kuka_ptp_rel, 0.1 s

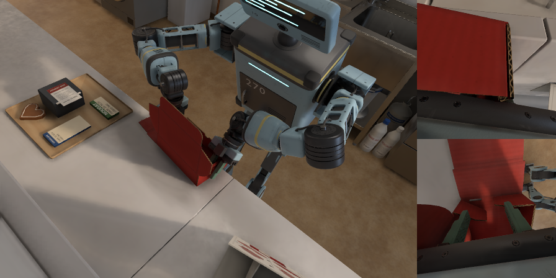R joints 101 44 -76 116 85 -99 -18, 435 -183 72, 0 0 -100, -100 0 0, 64. L joints 126 13 -121 124 45 -77 115, 461 41 27, 66 -1 -75, 12 99 9, 24. Torso joints 442. Base. Camera 991 341 890, -56 -35 -75, -65 75 13

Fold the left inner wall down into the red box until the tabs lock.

R: GRIP(64.3)
L: GRIP(23.7)
